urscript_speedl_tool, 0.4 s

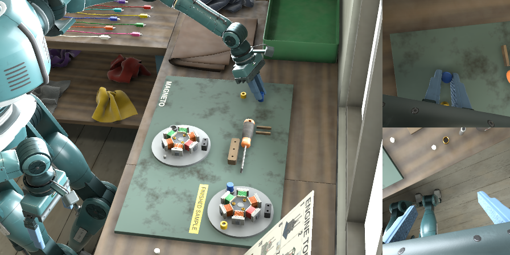R -361 1094 912, 0 100 0, -38 0 -93, 110. L 151 1262 1545, 36 91 -22, -52 0 -86, 17. Base. Camera 1301, -3 67 74, 100 5 0

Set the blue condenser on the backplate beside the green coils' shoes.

speedl(in_tool([0.000, 0.000, 0.000, 0.00, 0.00, 0.00]), a=5) # right
rq_move(0) # right
speedl(in_tool([0.002, 0.020, -0.035, -0.04, 0.00, 0.07]), a=5) # left
rq_move(255) # left
set_base([0.000, 0.000, 0.000])
